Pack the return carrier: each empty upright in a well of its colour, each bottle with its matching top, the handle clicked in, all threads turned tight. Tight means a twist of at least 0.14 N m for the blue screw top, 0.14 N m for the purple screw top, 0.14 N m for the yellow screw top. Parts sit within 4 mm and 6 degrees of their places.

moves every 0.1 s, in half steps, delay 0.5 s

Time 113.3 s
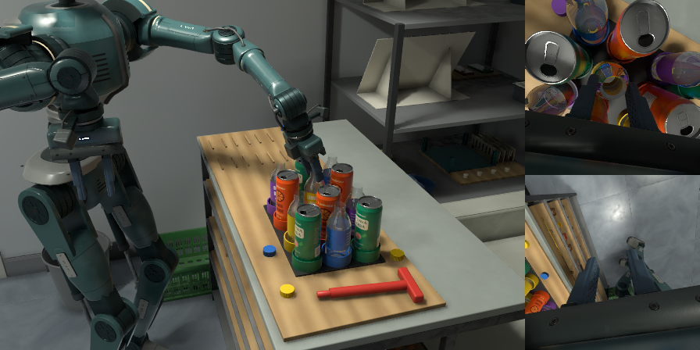C528 R429615441501600500403501476036e355574437 L532656538530594515548499412036e477586592

L490496624492422507500
L489516631492416507500
L489532631491414505500
L489540627491416504500
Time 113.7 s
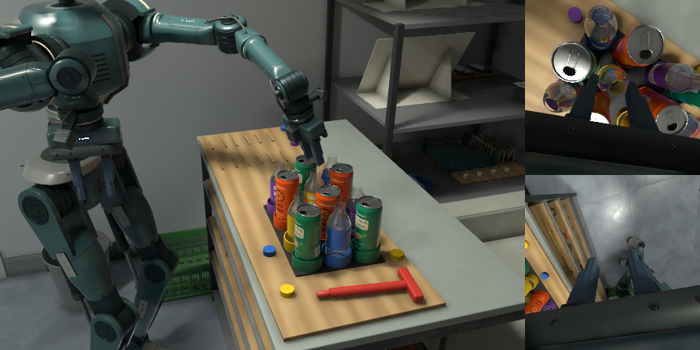C528 R429615441501600500403501476036e355574437 L532645544527594518558499419036e479580596

L490544624490416502500
L490546622492418501500
L491546621491418499500
L492546623490418497500
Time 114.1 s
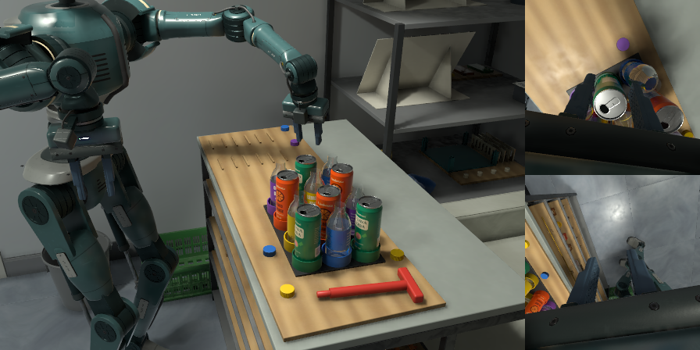C528 R429615441501600500403501476036e355574437 L530645569511597523593499462044e483577615

L494544623492416495500
L494544623492418495500e462510585
L494546623493418494500
L496544622495418493500
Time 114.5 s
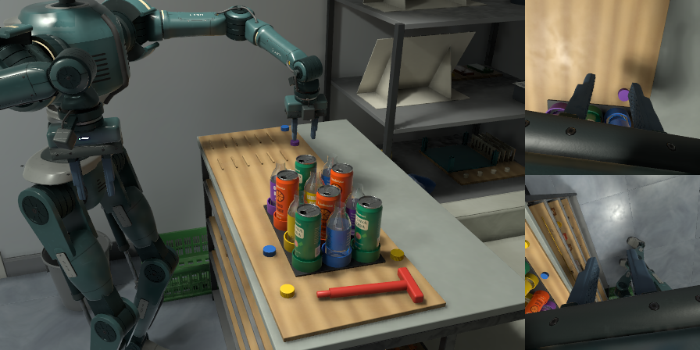C528 R429615441501600500403501476036e355574437 L528654595497598518598499521044e482581637

L497544624496416491500
L499544623496418491500
L497546624498418490500
L498542610501426491500
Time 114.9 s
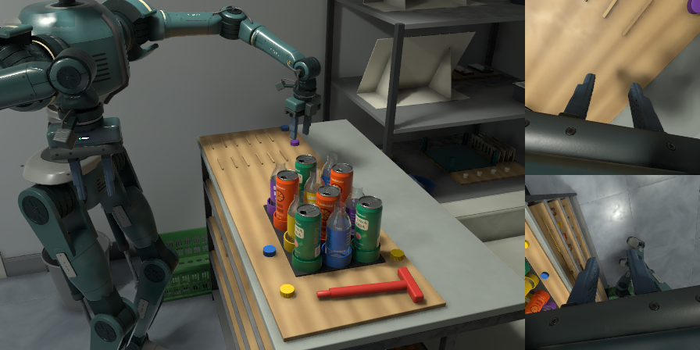C528 R429615441501600500403501476036e355574437 L526664621492599507568500573044e475585657

L500536592502440493500
L500526560500460496500
L500512528
L500502506
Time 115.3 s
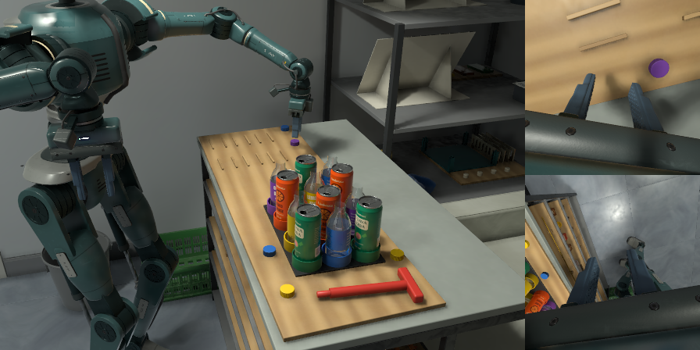C528 R429615441501600500403501476036e355574437 L526673646496600500515501599044e466587671

hold
L500500500502500499500
hold
hold
